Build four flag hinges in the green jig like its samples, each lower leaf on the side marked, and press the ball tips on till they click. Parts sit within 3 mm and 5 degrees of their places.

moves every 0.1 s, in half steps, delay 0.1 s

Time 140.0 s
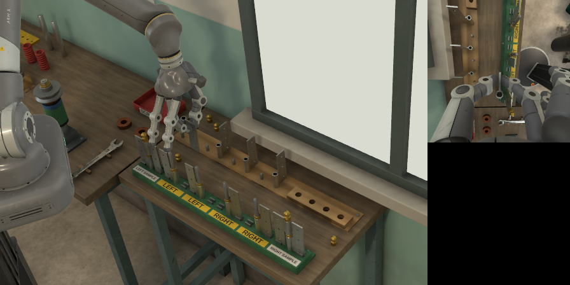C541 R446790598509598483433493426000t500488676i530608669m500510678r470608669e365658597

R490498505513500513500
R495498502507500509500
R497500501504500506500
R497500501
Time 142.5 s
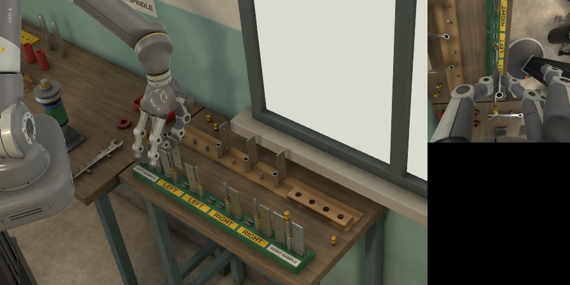C541 R434797589501599485433490427000t500489675i530595676m500509677r470595676e368655593

hold
hold
hold
hold
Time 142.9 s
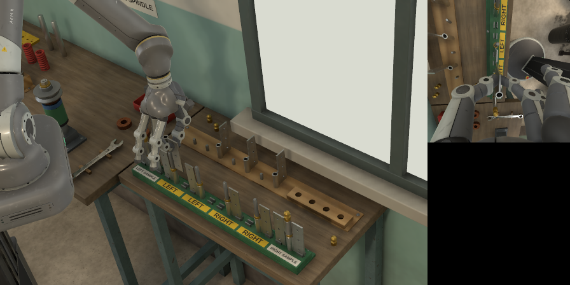C541 R434798589501599485433490427000t500489675i530595676m500509677r470595676e368655594

hold
R502502501
R502508501
R500510500
R500508500500502500500
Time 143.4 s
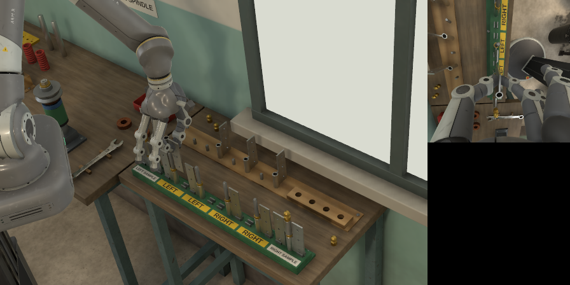C541 R434799589501599485433490427000t500489675i530595676m500509677r470595676e369656594

R500508500
R500508500500500500500
R500508500
R500508500
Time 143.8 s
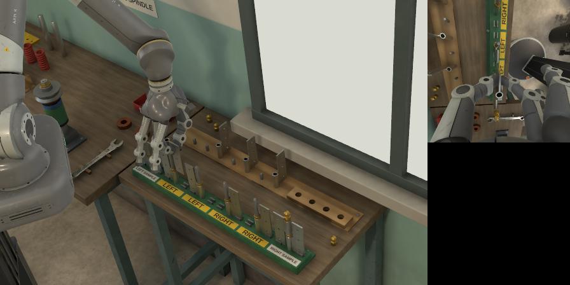C541 R434801590501599485432490427000t500489675i530595676m500509677r470595676e370657595

hold
hold
hold
R499516497
R500532500
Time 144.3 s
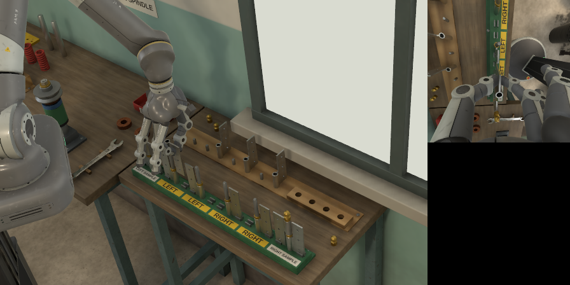C541 R434802590501599485432490427000t500489675i530595676m500509677r470595676e370658596

R502536501
R500534500
R499528497
R499520497
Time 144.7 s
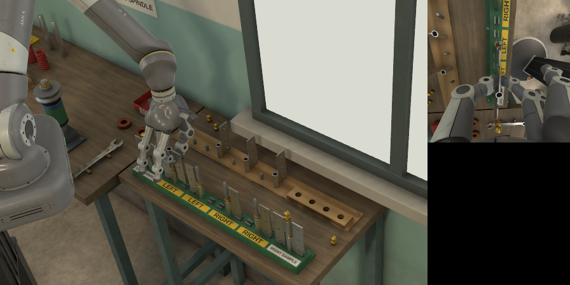C541 R434810590501599485433489427000t500489675i530595676m500509677r470595676e374663599

R502514501
R500512500t500516493m500474486
R500506500t500506498m500491496
R500502500t500499500m500501500
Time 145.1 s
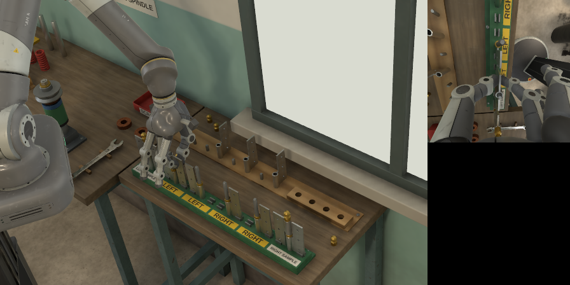C541 R434814590501599485433490427000t500489675i530595676m500509677r470595676e376665601

Rt500498500m500502500
Rt500497500m500502500
Rt500496500m500503500
Rt500490500i500514492m500509500r500514492
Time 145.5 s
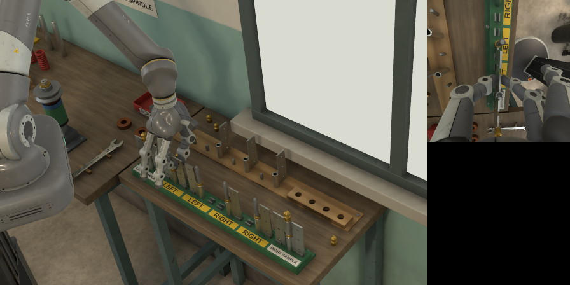C541 R434814590501599485433490427002t500487676i530595676m500512678r470595676e376665601

Rt500492500i500517491m500508500r500517491
Rt500494500i500517490r500517490
Ri500515490m500502500r500515490
R500494500i500513490r500513490
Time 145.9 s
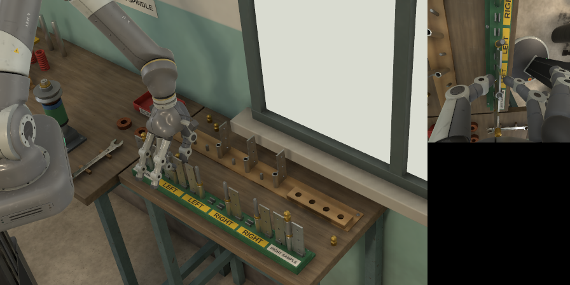C541 R434814590501599485432490427018t500479676i530611668m500520678r470611668e376665601

R500474500
R502454501500504500500i500505495
R508438507503514503500r500502498
R517436519508526507500
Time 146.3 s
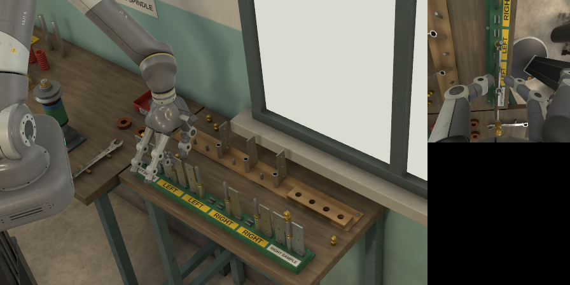C541 R434809590501599486432490428019t500478676i530623658m500520678r470623658e374662599

R528448529512540508500i500501499r500501499
R535466533514550509500
R538478538516554510500
R539484541518554508500
